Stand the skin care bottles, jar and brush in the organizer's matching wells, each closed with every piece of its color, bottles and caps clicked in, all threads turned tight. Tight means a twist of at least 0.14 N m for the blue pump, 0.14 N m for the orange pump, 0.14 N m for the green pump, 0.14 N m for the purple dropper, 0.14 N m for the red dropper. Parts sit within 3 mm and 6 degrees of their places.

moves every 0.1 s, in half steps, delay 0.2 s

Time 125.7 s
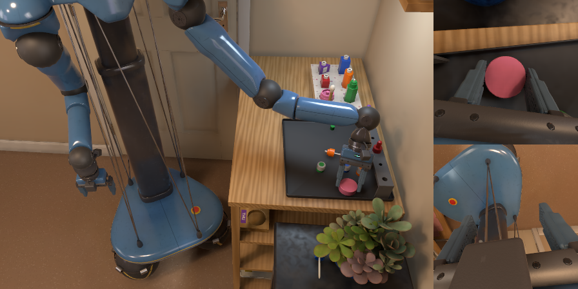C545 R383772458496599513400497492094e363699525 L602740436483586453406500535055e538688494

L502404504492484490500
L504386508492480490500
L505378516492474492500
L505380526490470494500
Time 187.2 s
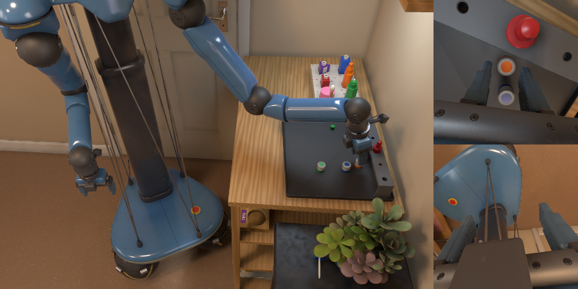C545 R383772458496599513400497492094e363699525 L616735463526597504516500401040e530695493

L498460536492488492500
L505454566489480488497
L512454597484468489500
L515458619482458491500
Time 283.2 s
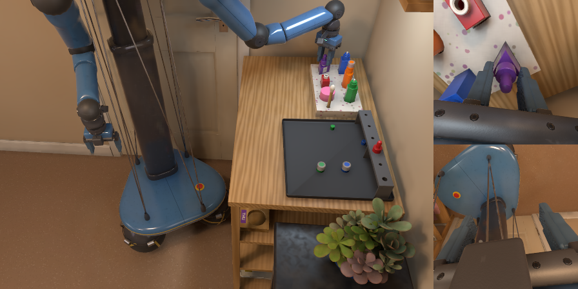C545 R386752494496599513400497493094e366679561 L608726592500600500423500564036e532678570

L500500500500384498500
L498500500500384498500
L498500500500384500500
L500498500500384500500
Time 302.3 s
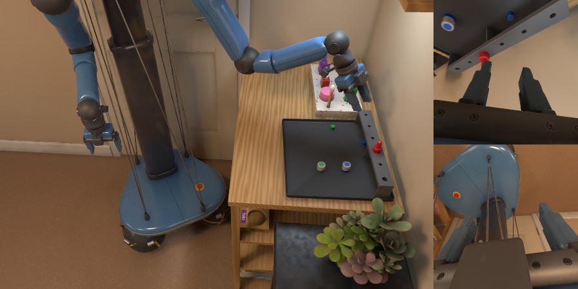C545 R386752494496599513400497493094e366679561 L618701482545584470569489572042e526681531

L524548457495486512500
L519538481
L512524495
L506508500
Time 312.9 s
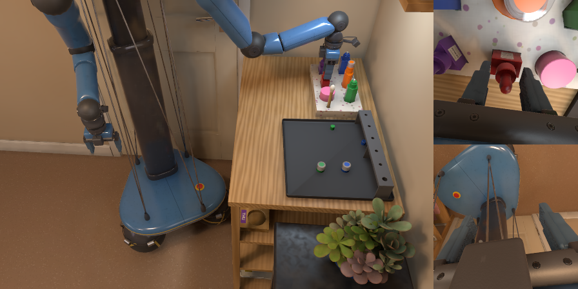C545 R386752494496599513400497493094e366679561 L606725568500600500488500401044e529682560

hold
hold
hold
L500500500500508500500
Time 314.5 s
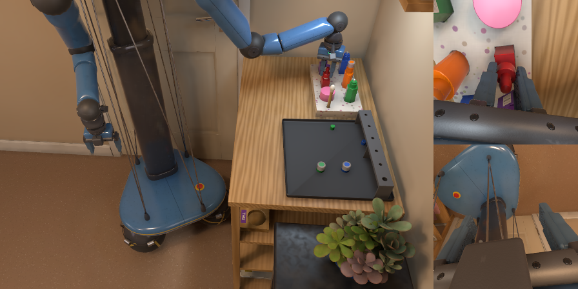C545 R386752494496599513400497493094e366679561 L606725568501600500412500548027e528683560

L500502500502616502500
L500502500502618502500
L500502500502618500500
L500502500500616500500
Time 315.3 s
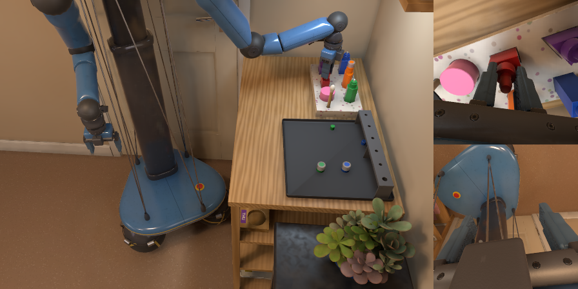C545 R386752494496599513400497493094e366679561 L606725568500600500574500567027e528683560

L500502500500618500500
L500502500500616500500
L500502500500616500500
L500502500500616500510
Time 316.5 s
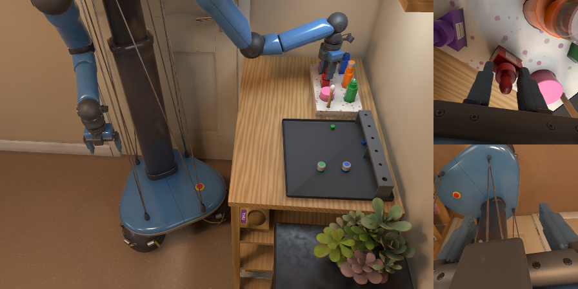C545 R386752494496599513400497493094e366679561 L606726568500600500532500405036e528683560

L500498500500450500500
L500500500500400500500
L500500500500384500500
L500500500500384500500
L500498500500384500500
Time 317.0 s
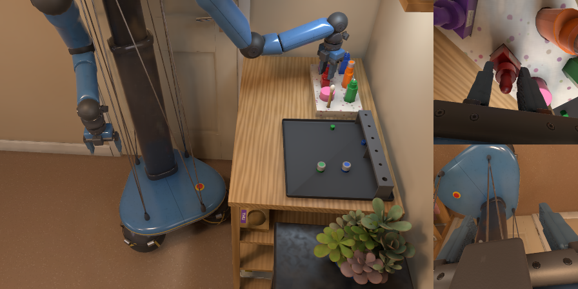C545 R386752494496599513400497493094e366679561 L606726568500600500573500432036e528683560

L500498500500384500500
L500498500500384500500
L500500500500384500500
L500500500500384500500
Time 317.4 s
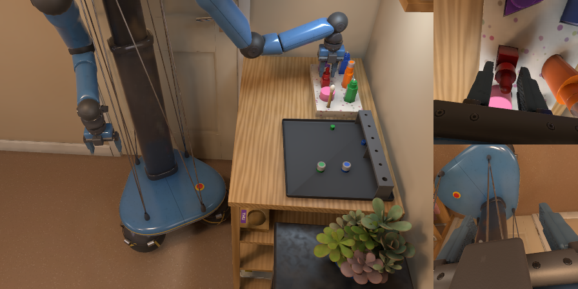C545 R386752494496599513400497493094e366679561 L606726568500600500600500503036e528683560

L500500500500384500500
L500500500500384500500
L500498500500382500500
L500498500500384500500
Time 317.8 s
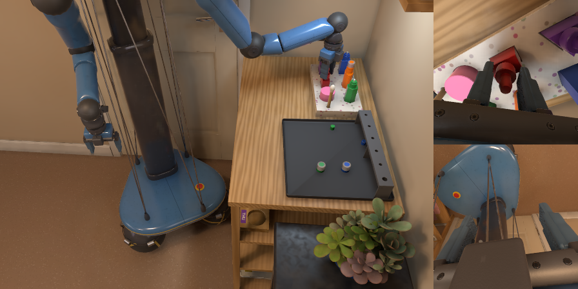C545 R386752494496599513400497493094e366679561 L606726568500600500551500586036e528683560

L500500500500384500500
L498500500500382500500
L498498500500384500500
L500498500500384500500
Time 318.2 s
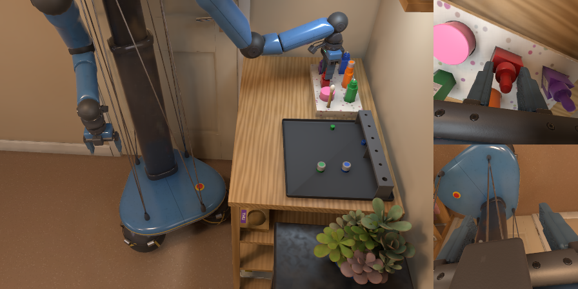C545 R386752494496599513400497493094e366679561 L606726568500600500464500593036e528683560

L500500500500384500500
L500500500500384500500
L500500500500384498500
L500498500500384498500
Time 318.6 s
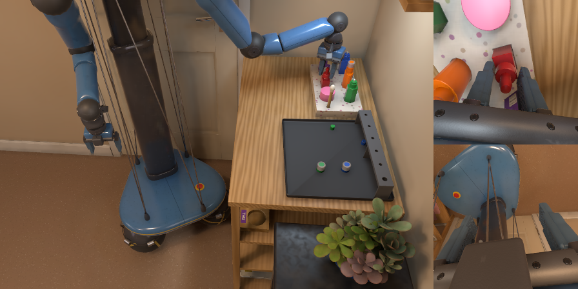C545 R386752494496599513400497493094e366679561 L606726568500600500409500541036e528683560

L500500500500384500500
L500500500500384500500
L500498500500384500483
L500498500500382500500
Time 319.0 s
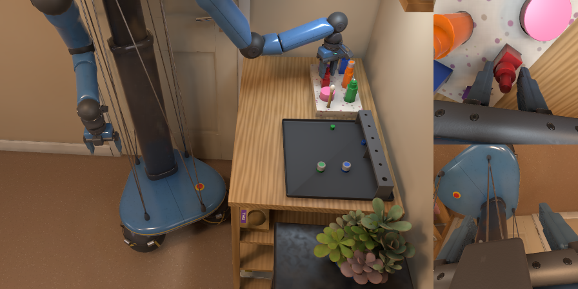C545 R386752494496599513400497493094e366679561 L606726568500600500411500454036e528683560

L500500500500392500500
L500500500500434500500
L500500500500478500500
hold
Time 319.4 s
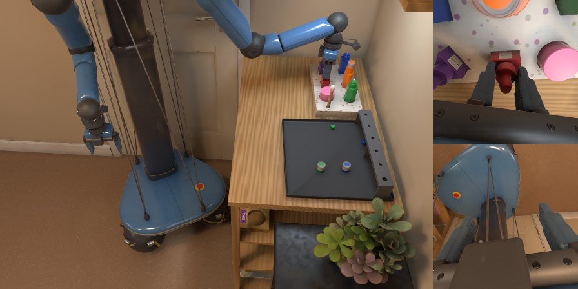C545 R386752494496599513400497493094e366679561 L606725568500600500478500402027e528682560

hold
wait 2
L500500500500550500500
L500502500500600500500
L500502500500614500500
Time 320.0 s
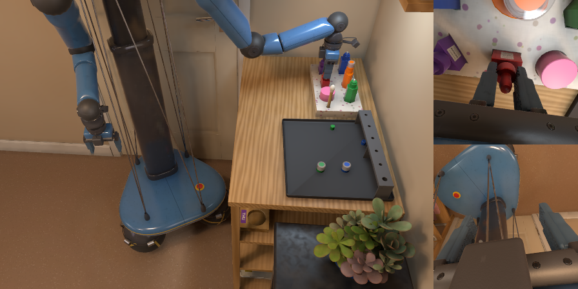C545 R386752494496599513400497493094e366679561 L606725568500600500487500401027e529682560

L500502500500616500500
L500502500500616500500
L500502500500616500500
L500502500500616500500
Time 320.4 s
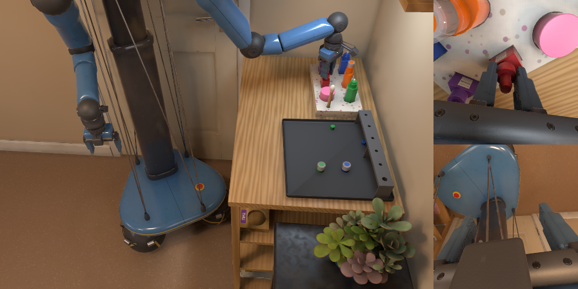C545 R386752494496599513400497493094e366679561 L606726568500600500419500442027e528683560

L500502500500616500500
L500502500500618500500
L500502500500618500500
L500502500500616500500
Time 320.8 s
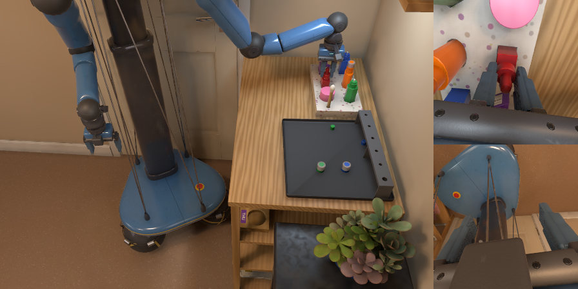C545 R386752494496599513400497493094e366679561 L606726568500600500404500526027e528683560

L500502500500616500500
L500502500500616500500
L500502500502616500500
L500502500502616500500
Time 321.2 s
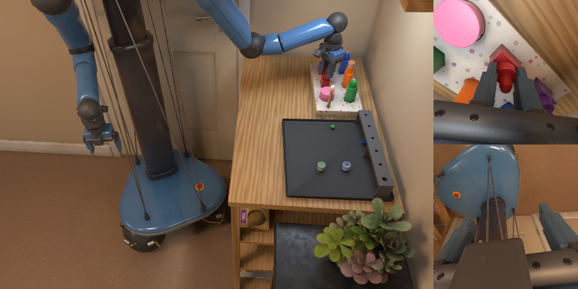C545 R386752494496599513400497493094e366679561 L606726568500600500461500592027e528683560

L500502500500618502500
L500502500502618502500
L500502500502616500500
L500502500500616500500
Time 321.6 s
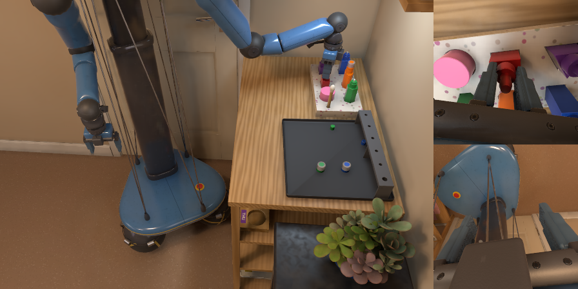C545 R386752494496599513400497493094e366679561 L606726568500600500548500588027e528683560

L500502500500616500500
L500502500500616500500
L500502500500616500500
L500502500500618500500
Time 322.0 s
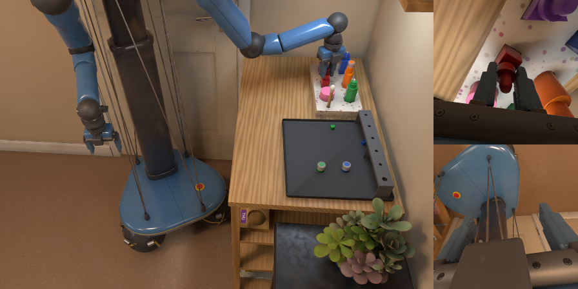C545 R386752494496599513400497493094e366679561 L606726568500600500600500507027e528683560

L500502500500618500510
L500502500500616500509
L500502500500608500500
L500502500500566500500
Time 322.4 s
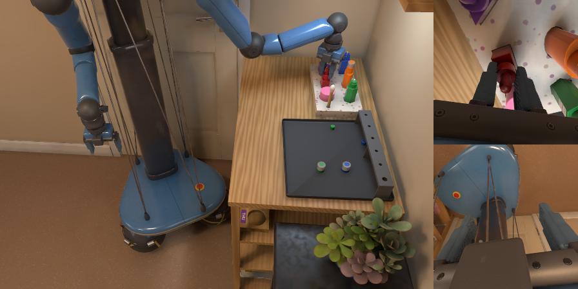C545 R386752494496599513400497493094e366679561 L606726568500600500575500434027e528683560

L500502500500522500500
hold
hold
hold
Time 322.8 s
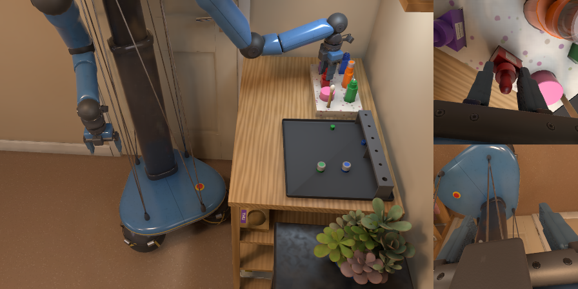C545 R386752494496599513400497493094e366679561 L606727568500600500532500405036e528683560

hold
L500498500500450500500
L500498500500400500500
L500500500500386500500
L500500500500384500500
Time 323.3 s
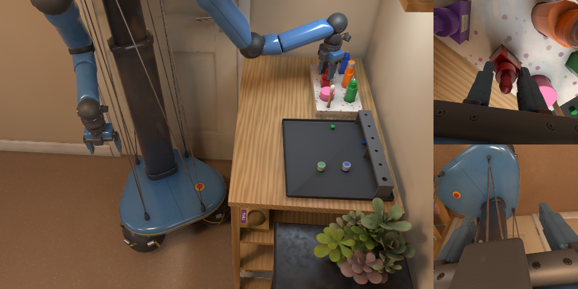C545 R386752494496599513400497493094e366679561 L606726568500600500556500417036e528683560

L500498500500384500500
L500498500500384500500
L500500500500384500500
L500500500500384500500
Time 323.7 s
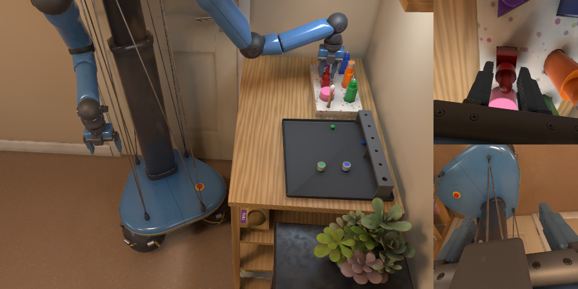C545 R386752494496599513400497493094e366679561 L606726568500600500600500492036e528683560

L500500500500384500500
L500498500500384500500
L500498500500384500500
L500500500500382500500
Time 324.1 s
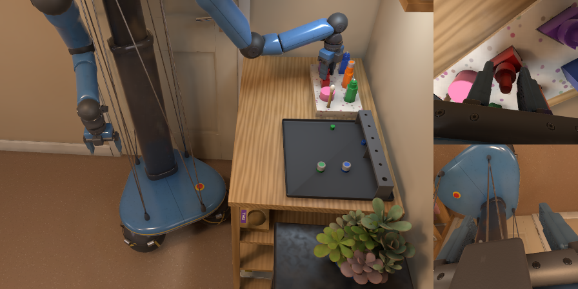C545 R386752494496599513400497493094e366679561 L606726568500600500560500580036e528683560

L498500500500382500500
L498500500500384500500
L500500500500384500500
L500500500500384500500
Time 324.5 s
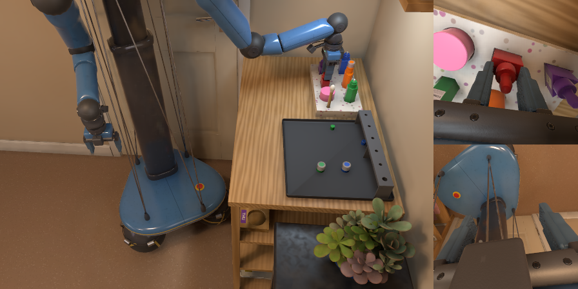C545 R386752494496599513400497493094e366679561 L606726568500600500475500597036e528683560

L500498500500384498500
L500498500500384498500
L500500500500384500500
L500500500500384500500
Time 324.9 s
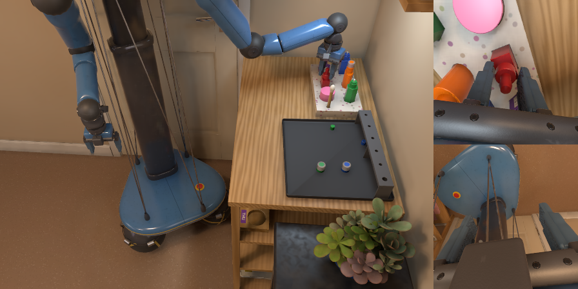C545 R386752494496599513400497493094e366679561 L606726568500600500409500541036e528683560

L500498500500384500500
L500498500500384500500
L500500500500384500500
L500500500500382498483
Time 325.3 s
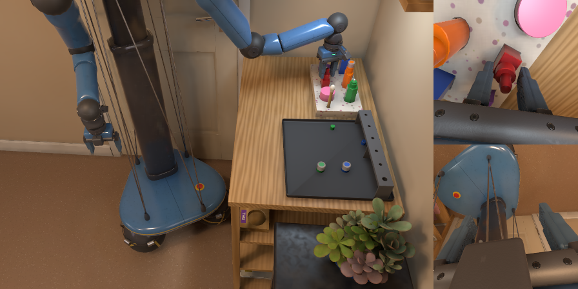C545 R386752494496599513400497493094e366679561 L606726568500600500411500455036e528683560

L500500500500382498500
L498500500500392500500
L500498500500434500500
L500498500500478500500
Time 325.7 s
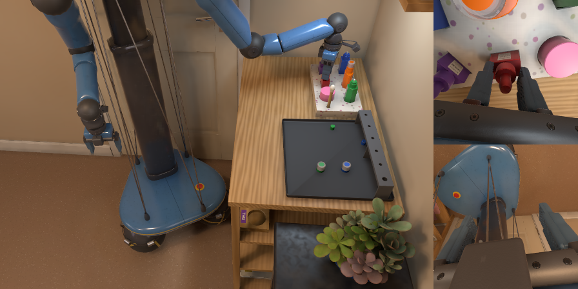C545 R386752494496599513400497493094e366679561 L606726568500600500469500405036e528683560

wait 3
L500500500500500500490
hold
hold
L500500500500550500500
L500502500500600500500
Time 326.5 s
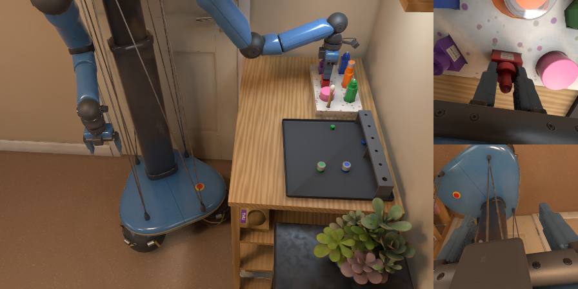C545 R386752494496599513400497493094e366679561 L606726568500600500488500401027e528683560

L500502500500616500500
L500502500500616500500
L500502500500616500500
L500502500500616500500
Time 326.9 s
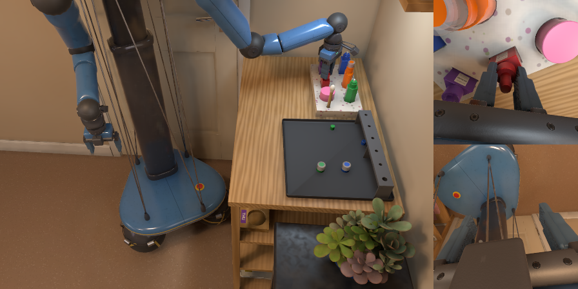C545 R386752494496599513400497493094e366679561 L606726568500600500426500433027e528683560

L500502498500616500500
L500502498500616500500
L500502500500616502500
L500502500502618500500
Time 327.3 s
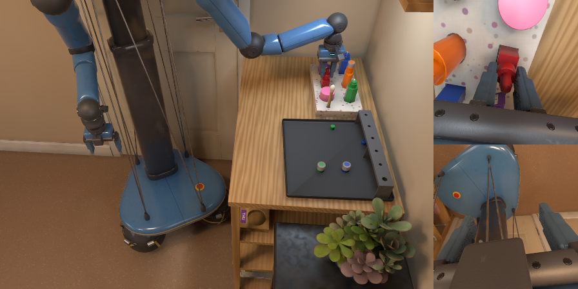C545 R386752494496599513400497493094e366679561 L606726568500600500401500516027e528683560

L500502500500616500500
L500502500500616502500
L498502500502616500500
L498502500502618500500
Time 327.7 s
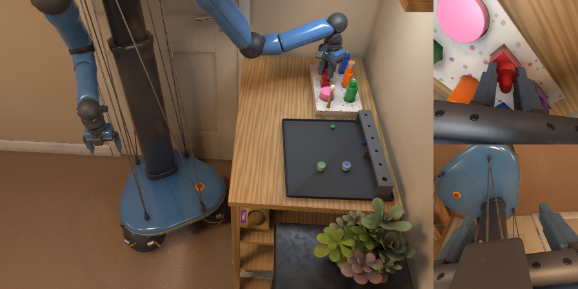C545 R386752494496599513400497493094e366679561 L606726568500600500461500592027e528683560

L498502500502618502500
L498502500502616502500
L498502500502616502500
L498502500502616502500
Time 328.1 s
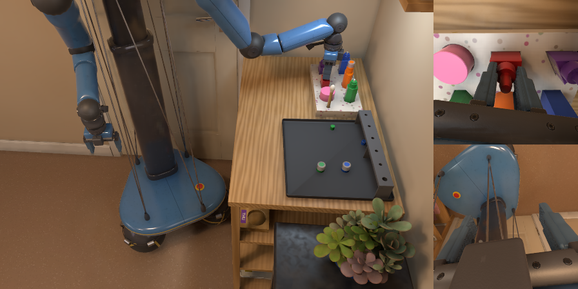C545 R386752494496599513400497493094e366679561 L606726568500600500547500588027e528683560

L500502500502616500500
L500502500500618500500
L500502500500616500500
L500502500502616500500
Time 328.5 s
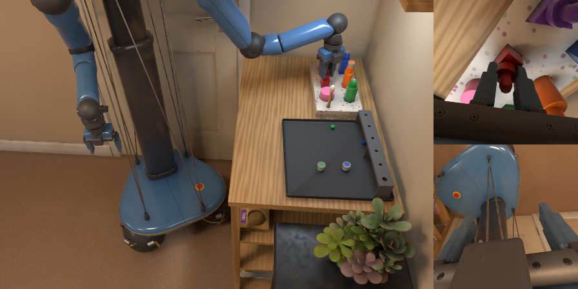C545 R386752494496599513400497493094e366679561 L606727568500600500598500517027e528683560

L500502500502618500500
L500502500500616500510
L500502500500616500509
L500502500500608500500
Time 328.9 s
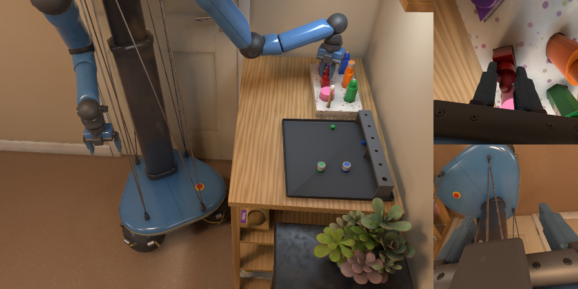C545 R386752494496599513400497493094e366679561 L606727568500600500582500443027e528683560

L500502500500568500500
hold
hold
hold
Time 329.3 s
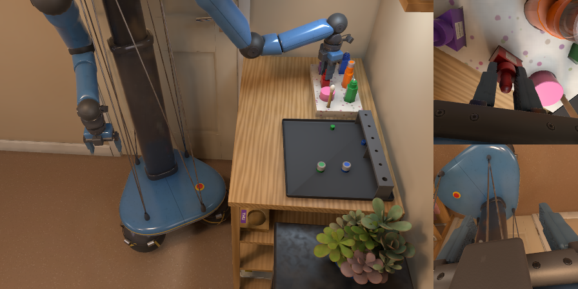C545 R386752494496599513400497493094e366679561 L606727568500600500532500405027e528683560

hold
hold
hold
hold
L500498500500452500500
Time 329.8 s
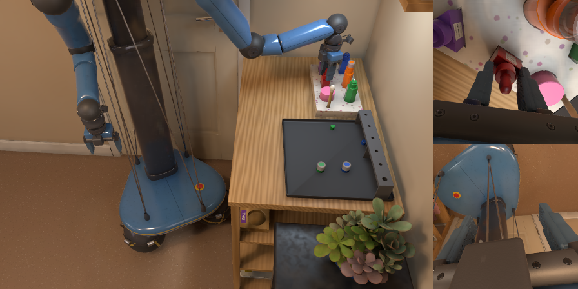C545 R386752494496599513400497493094e366679561 L606727568500600500532500405036e528683560

L500498500500404500500
L500500500500388500500
L500500500500386500500
L500500500500386500500
